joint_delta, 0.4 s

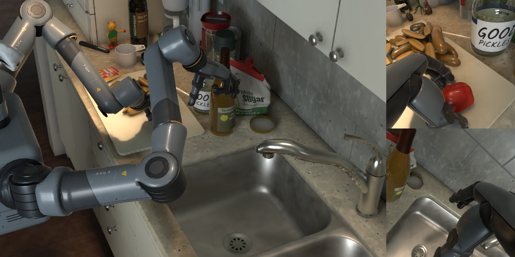R joints 90 52 -53 104 70 -96 66, 601 -58 1183, 0 0 -100, 100 0 0, 96, tips 17 -13 122, 29 106 124, 6 107 125, -13 40 67. L joints -66 147 58 126 61 -69 167, 557 189 945, 39 -26 -88, -34 -93 13, 68, tips 17 -4 124, 27 -88 125, 6 -89 124, -13 -40 67. Torso joints 600. Camera -5 -1255 2075, 34 73 -60, 91 -41 1

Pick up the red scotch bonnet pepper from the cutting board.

R501499499497500501498500t500500500r500500501 L494501499497499512501487t500494500i500508500m500506501r500500500
